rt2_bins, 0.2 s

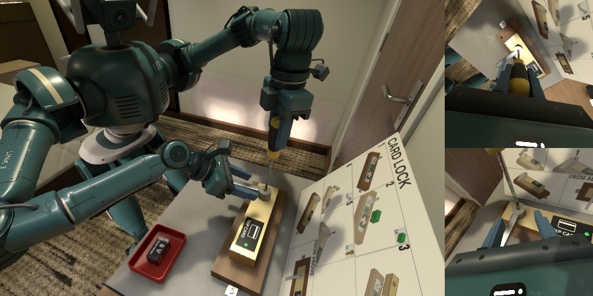R 499 -8 118, 60 59 -55, 70 -72 -1, 58. L 535 27 256, 0 -1 -100, 78 -63 1, 29. Base. Camera 673 -367 524, -47 65 -59, 81 59 1

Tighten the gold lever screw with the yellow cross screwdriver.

0 128 128 128 128 128 128 120 128 129 121 129 128 131 254 128 128 128
